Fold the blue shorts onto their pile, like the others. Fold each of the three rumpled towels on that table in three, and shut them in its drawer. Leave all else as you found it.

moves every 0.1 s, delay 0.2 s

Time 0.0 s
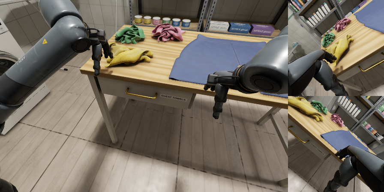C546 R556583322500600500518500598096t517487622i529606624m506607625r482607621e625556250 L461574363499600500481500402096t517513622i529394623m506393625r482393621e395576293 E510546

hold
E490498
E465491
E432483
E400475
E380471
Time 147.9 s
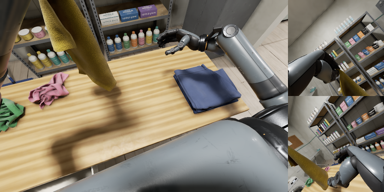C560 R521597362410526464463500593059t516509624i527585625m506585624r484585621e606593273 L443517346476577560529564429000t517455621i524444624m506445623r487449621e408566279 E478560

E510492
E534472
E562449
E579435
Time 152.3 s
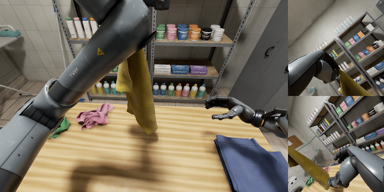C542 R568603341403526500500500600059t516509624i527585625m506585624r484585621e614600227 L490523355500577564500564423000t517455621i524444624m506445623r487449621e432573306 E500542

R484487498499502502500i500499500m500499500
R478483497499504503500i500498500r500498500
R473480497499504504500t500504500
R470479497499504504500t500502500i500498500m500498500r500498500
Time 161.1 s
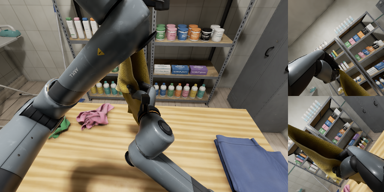C542 R489578345425507566566513574000t517543622i524556625m506555624r487551621e564626254 L490523355500577564500564423000t517455621i524444624m506445623r487449621e432573306 E500542

Rt504524489
hold
hold
Rm500492496r500499500
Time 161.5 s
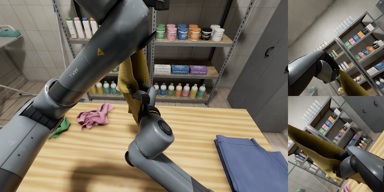C542 R489578345425507566566513574000t517543622i524556625m506555624r487551621e564626254 L490523355500577564500564423000t517455621i524444624m506445623r487449621e432573306 E500542

Ri499482492
Rt504524488
hold
hold
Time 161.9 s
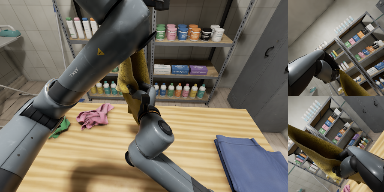C542 R489578345425507566566513574000t517543622i524557625m506555624r487550621e564626254 L490523355500577564500564423000t517455621i524444624m506445623r487449621e432573306 E500542

hold
hold
R503499501500499498500 L499500501
R507498502500499495500 L497500503500501500500
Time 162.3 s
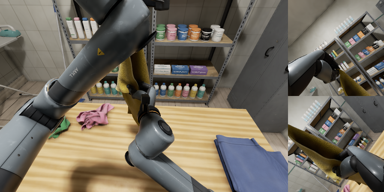C542 R489578345425507566566513574000t517543622i524556625m506555624r487550621e564626254 L490523355500577564500564423000t517455621i524444624m506445623r487449621e432573306 E500542

R512497504501499492500 L495500505
R516496506501498489500 L494500506499501500500
R519495507500498487500 L494501507499502500500
R521493508501498485500e525489515 L493501508
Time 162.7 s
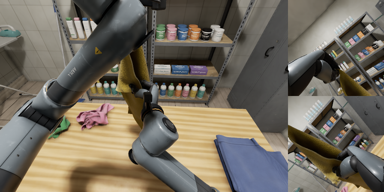C542 R492578346425512565566508574000t517543622i524556625m506555624r487550621e567625255 L489523357501577564499564423000t517455621i524444624m506445623r487449621e431573306 E500542

R522493509501497484500 L492502508499502500500
R521492509501497484500 L493502508
R520491508501497484500 L493503508499502500500
R520490508501498484500 L494504508499502500500
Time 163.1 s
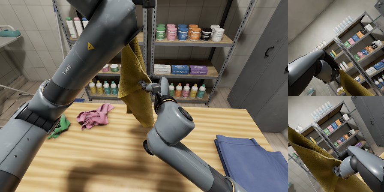C542 R501576349427528563563493577000t517543622i524556625m506555624r487550621e577620261 L486524360503578563497563422000t517455621i524444624m506445623r487449621e429575305 E500542

R520489509501498484500 L494505508500502500500
R519489510501498484500e523479514 L494506507500502500500
R518488509501497484500e523478514 L494507507499502500500
R518488509501497485500e520478512 L495507507499502501500
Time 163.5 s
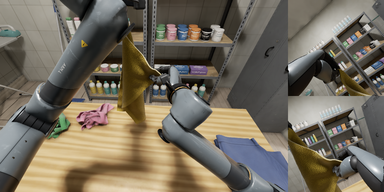C542 R510572353433544560557477579000t517543622i524556625m506555624r487550621e587613267 L484526364504578562495562422000t517455621i524444624m506445623r487449621e427577304 E500542

R518487509501498485500 L496507507499502501500
R517486509501498484500 L497507506499502500500
R516487509501497484500 L497509506499502500500
R515486510501497484500 L497510507500502500500
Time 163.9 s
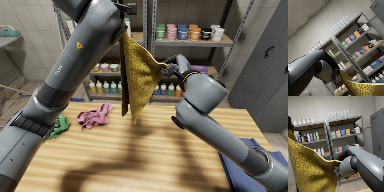C542 R518567357443558558546464581000t517543622i524556625m506555624r487550621e596604272 L481529367506579561492561421000t517455621i524444624m506445623r487449621e425579302 E500542

R515485510501498484500 L499510507500502500500
R514485510501498484500 L499510507499502500500
R514485510501497484500 L499510506499502500500
R513484510501497485500 L500511506499502500500
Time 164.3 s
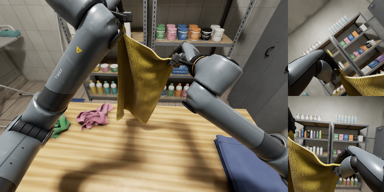C542 R525562362456570557533453582000t517544622i524557625m506555624r487550621e602594277 L481533370507580560489560421000t517455621i524444624m506445623r487449621e423582301 E500542

R512484510501498485500e509473508 L500512506499502500500
R511484510501498484500 L500511506499502500500
R510483511501497484500 L501512505499502500500
R509483511501497485500 L503512505499502500500
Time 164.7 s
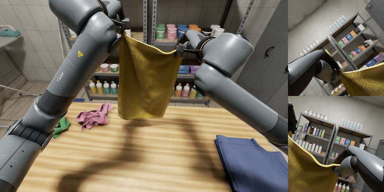C542 R532555366472577557517446582000t517544622i524557625m506555624r487550621e606583280 L481538373509581558487559420000t517455621i524444624m506445623r487449621e422585299 E500542

R508485509501498486500 L504511505499502500500
R507487508501498488500 L504510504
R505490506501498491500 L503508503500501500500
R503493504501499494500 L502505502500501500500
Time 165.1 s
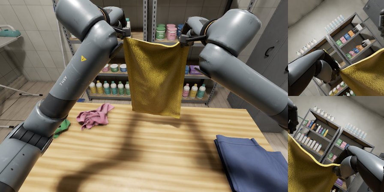C542 R536549371488582556501443582000t517544622i524557625m506555624r487550621e608573284 L482543375511582557485558420000t516455621i524444624m506445623r487449621e422587298 E500542

R501496501500500497500
R500498500500500499500
hold
hold
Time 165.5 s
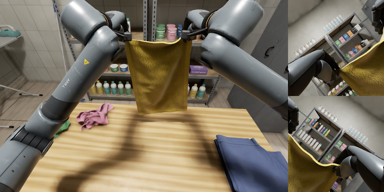C542 R538546373495582557494443582000t517544622i524557625m506555624r487550621e607569285 L483545376511582556484557420000t516455621i524444624m506445623r487449621e422589297 E500542

hold
L500500500
hold
hold
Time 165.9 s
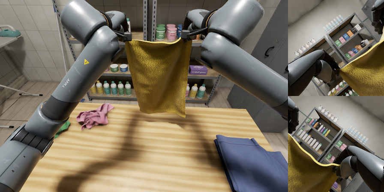C542 R538545373495582557494443582000t517544622i524557625m506555624r487550621e607569285 L483545376511582556484557420000t516455621i524444624m506445623r487449621e422589297 E500542

hold
hold
hold
hold
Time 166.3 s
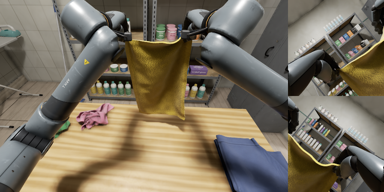C542 R538545373495582557494443582000t517544622i524557625m506555624r487550621e607569285 L483545376511582556484557420000t516455621i524444624m506445623r487449621e422589297 E500542

hold
hold
hold
hold
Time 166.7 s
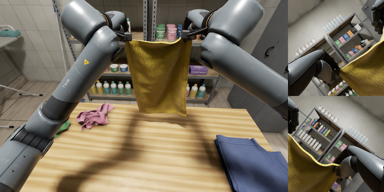C542 R538545373495582557494443582000t517544622i524557625m506555624r487550621e607569285 L483545376511582556484557420000t516455621i524444624m506445623r487449621e422589297 E500542

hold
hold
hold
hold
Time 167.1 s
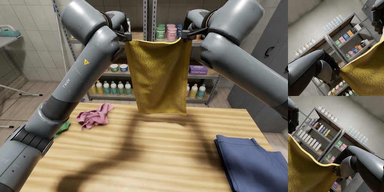C542 R538545373495582557494443582000t517544622i524557625m506555624r487550621e607569285 L483545376511582556484557420000t516455621i524444624m506445623r487449621e422589297 E500542

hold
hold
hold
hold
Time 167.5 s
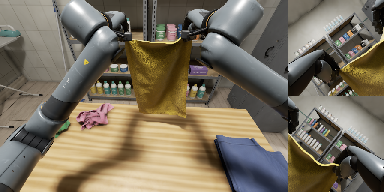C542 R538545373495582557494443582000t517544622i524557625m506555624r487550621e607569285 L483545376511582556484557420000t516455621i524444624m506445623r487449621e422589297 E500542

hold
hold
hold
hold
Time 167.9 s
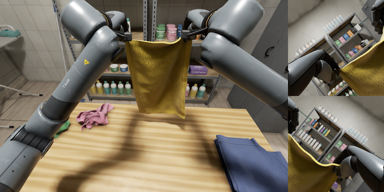C542 R538545373495582557494443582000t517544622i524557625m506555624r487550621e607569285 L483545376511582556484557420000t516455621i524444624m506445623r487449621e422589297 E500542

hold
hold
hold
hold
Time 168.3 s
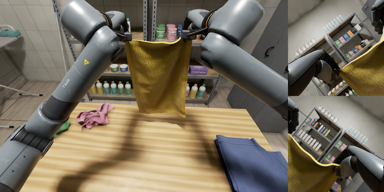C542 R538545373495582557494443582000t517544622i524557625m506555624r487550621e607569285 L483545376511582556484557420000t516455621i524444624m506445623r487449621e422589297 E500542

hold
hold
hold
R500502505500500499500 L500500504
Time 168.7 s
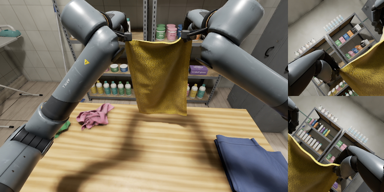C542 R538545373495582557494443582000t517544622i524557625m506555624r487550621e607569285 L483545376511582556484557420000t516455621i524444624m506445623r487449621e422589297 E500542

R500504510 L499500510500500501500
R500507517500500499500 L498502518
R500509523500500498500 L498504523500500502500
R500512527500501498500 L498506527500499502500
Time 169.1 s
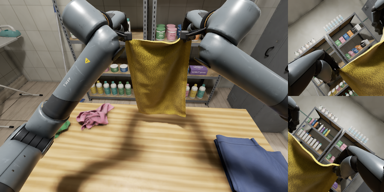C542 R538546375496582557494443582000t517544622i524557625m506555624r487550621e607569286 L482545379511582556484557420000t516455621i524444624m506445623r487449621e423588298 E500542

R500515528500501498500 L498507529501499502500
R500517528501500498500 L498509528501500502500
R500518527501500497500e492503506 L498512526501500503500
R500519525e492502506 L499513525501499503500
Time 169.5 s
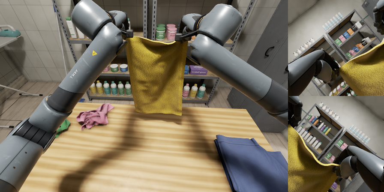C542 R539552386499583556493444582000t517544622i524557625m506555624r487550621e603570289 L482548390508582556483557420000t516455621i524444624m506445623r487449621e424585299 E500542

R501520524501501498500 L499514524
R501522524 L500516524500500501500
R501523524500500499500 L500519524500500501500
R501525521500500499500 L501523521
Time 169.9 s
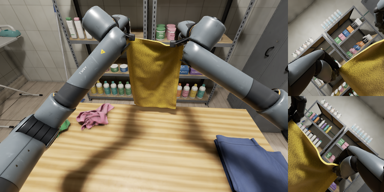C542 R539560398502582557491443582000t517544622i524557625m506555624r487550621e599572292 L481553401505582557481557420000t516455621i524444624m506445623r487449621e426584301 E500542

R501526516 L501527515e501506498
R500526503 L500528502
R499525490 L499525489
R499523478 L499524478
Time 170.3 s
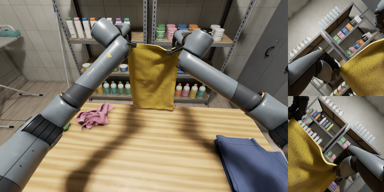C542 R539571407503582557491444582000t517544622i524557625m506555624r487550621e594576294 L482563410504582557481556420000t516455621i524444624m506445623r487449621e428585301 E500542

R500523473e514513482 L499523473
R499523473e513511483 L499522473
R499523475499500500500 L499522475
R499523477 L498522476498500500500
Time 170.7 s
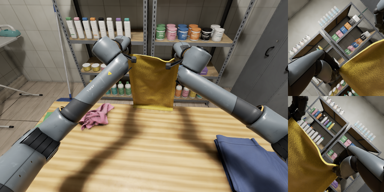C542 R539582400503582557491443582000t517544622i524557625m506555624r487550621e598582288 L481574403504582557481557420000t516455621i524444624m506445623r487449621e425594295 E500542

R499521477499500500500 L498521475
R498521475498500500500 L499521474
R498520474 L499521474499500501500
R499520474499500500500 L499520474498500501500
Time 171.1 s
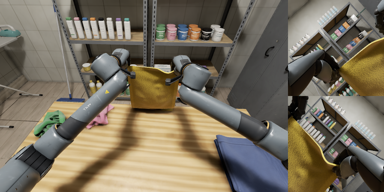C542 R539592389503582557491444582000t517544622i524557625m506555624r487550621e603588280 L480584392504583556481556419000t516455621i524444624m506445623r487449621e421602286 E500542

R499520475e508507483 L499520474e490511480
R499520475498500500500 L499520474498500500500
R498520475 L499520474
R498521475 L499520474
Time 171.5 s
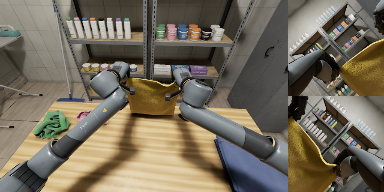C542 R538601378503583555491445583000t517544622i524557625m506555624r487550621e606592273 L480593381503583555481555418000t516455621i524444624m506445623r487449621e417609277 E500542

R499521474499500500500 L498520474499500500500
R499520475498500500500 L498520474498500500500
R498520475498500500500e505504484 L499520474498501500500
R498520475498500500500 L499520474498501500500
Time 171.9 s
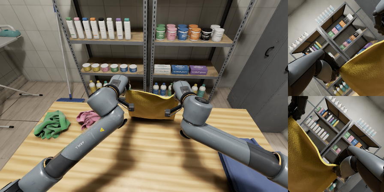C542 R537610367503584554491447584000t517544622i524557625m506555624r487550621e608596265 L479602370503584554481553418000t516455621i524444624m506445623r487449621e414614266 E500542

R499521475498500500500 L499520474498500500500
R499520475498500500500 L499520474497500501500
R499521475498500500500 L499520474e493503477
R498521475498500500500 L499520474498500500500e492502476
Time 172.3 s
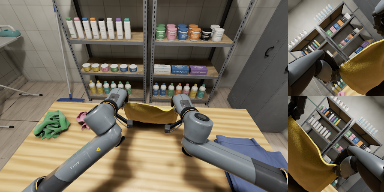C542 R536619355503586551491449586000t517544622i524557625m506555624r487550621e610599257 L478611358504586551481551416000t516455621i524444624m506445623r487449621e411618255 E500542

R498520475497500500500 L499520474498500500500t504480490
R499520475e503501484 L498520475497500500500
R499521475498500500500e503501484 L499520474
R499520475498500500500e501502483 L499520474498500500500
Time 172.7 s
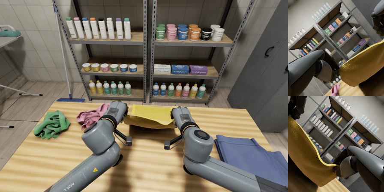C542 R536628344503587549491452587000t517544622i524557625m506555624r487550621e611601249 L478620347503587549481548415000t516455621i524444624m506445623r487449621e408619244 E500542

R498519475498500500500e501502483 L499520474498500500500
R498519475498500500500 L499519474498500500500
R498520476497500500500 L498519474497500500500
R499520476497500500500 L498520474
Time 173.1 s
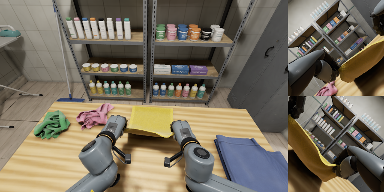C542 R535637333503589546491454588000t517544622i524557625m506555624r487550621e612602241 L477629336503589546481546413000t517455621i524444624m506445623r487449621e407619232 E500542

R499520476497500500500 L499520473497500501500
R499519476497500500500 L499520473497500501500e496493477
R499519476497500500500 L499519474497500500500
R499520476497500500500e501499488 L499520474497501500500
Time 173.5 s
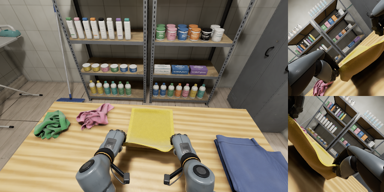C542 R534645322503590543491458590000t517544622i524557625m506555624r487550621e612602234 L476638324502590543481543412000t517455621i524444624m506445623r487449621e406617219 E500542

R498519476497500500500e501498489 L499519474496501500500m500507497
R498519476497500500500e500499488 L498519474496500500500
R499518476497500500500e499499488 L498519473497500500500
R499517476497500500500 L499519473497500500500
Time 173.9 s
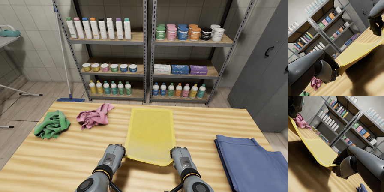C542 R534654312502592539491461592000t517544622i524557625m506555624r487550621e612602228 L476646313503592539480539410000t517455621i524444624m506445623r487449621e404613210 E500542

R499516476497500500500 L499518473496500500500
R498515477496500501500 L499518473496500500500
R498513477495500501500 L499517473495500500500e497489486
R499511479495500500500 L498515475495500501500
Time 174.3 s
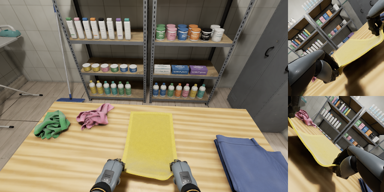C542 R533661301502594535491465593000t517544622i524557625m506555624r487550621e612602223 L475655301502594534480534408000t517455621i524444624m506445623r487449621e404608200 E500542

R499509482495500500500 L498512479495500501500
R499506486496500500500 L499509484496500500500
R500504491497500500500 L500507489497500500500
R500502495 L500504494
